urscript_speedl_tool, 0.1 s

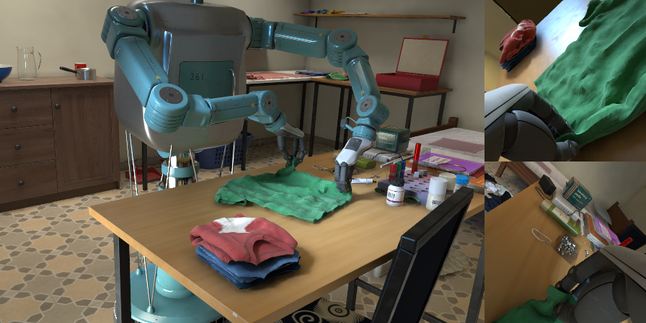R 163 375 1309, 10 99 5, 87 -11 47, 0, tips 14 46 121, 25 53 125, 4 55 125. L 300 403 1182, 6 100 6, 63 -8 77, 0, tips 15 -45 122, 19 -59 125, 4 -54 123. Base. Camera 440, 1 28 96, 100 -4 0

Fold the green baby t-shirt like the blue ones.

speedl(in_tool([-0.017, -0.056, -0.020, -0.11, 0.11, -0.29]), a=5) # right
rq_move(255) # right
set_thumb([0.000, 0.000, 0.000]) # right
set_index([0.000, 0.000, 0.000]) # right
set_middle([0.000, 0.000, 0.000]) # right
speedl(in_tool([-0.001, -0.027, -0.010, -0.15, 0.07, -0.06]), a=5) # left
rq_move(255) # left
set_thumb([0.000, 0.000, 0.000]) # left
set_index([0.000, 0.000, 0.000]) # left
set_middle([0.000, 0.000, 0.000]) # left
set_base([0.000, 0.000, 0.00])
